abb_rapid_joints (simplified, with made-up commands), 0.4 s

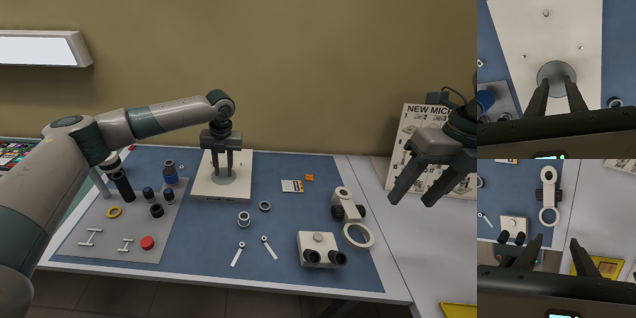R joints 125 64 -114 126 -73 88 -122, 461 -342 213, 0 0 -100, 0 -100 0, 60. L joints 82 24 -85 85 82 -91 61, 671 108 51, 0 1 -100, 0 -100 -1, 34. Torso joints 600. Base. Camera 140 6 579, 75 7 -66, 9 -100 0
T_ROB_R: MoveAbsJ [125.5,64.0,-114.0,125.7,-73.2,88.1,-121.6], v10, fine, tool0;
T_ROB_R: g_MoveTo 60.2;
T_ROB_L: MoveAbsJ [82.3,24.0,-85.1,84.7,82.4,-91.2,60.5], v10, fine, tool0;
T_ROB_L: g_MoveTo 34.0;
Set_torso [599.9];
Set_base [0.0,0.0,0.0];

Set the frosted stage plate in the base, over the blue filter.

T_ROB_L: MoveAbsJ [81.6,23.9,-85.3,84.4,81.8,-90.6,60.4], v10, fine, tool0;
T_ROB_L: g_MoveTo 34.1;
Set_base [0.0,0.1,0.0];
